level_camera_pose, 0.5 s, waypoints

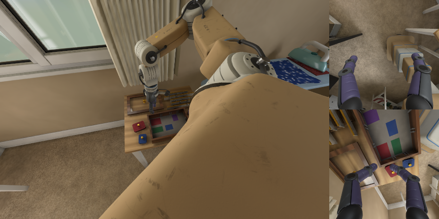R -61 503 377, 0 100 -4, -14 -4 -99, 29, tips 0 -24 146, 0 21 147. L -418 334 -155, 0 100 0, 53 0 85, 126, tips 0 75 146, 0 -74 147. Base. Head -58 54. Camera 655, 0 81 59, 100 0 0
R485626344500600496486496401029t500500500i500500500 L395584211500600500553500585126t500500500i500500500 B500500500 E500500

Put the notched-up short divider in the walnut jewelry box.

R501631358500600495499495400019t500504500i500497500
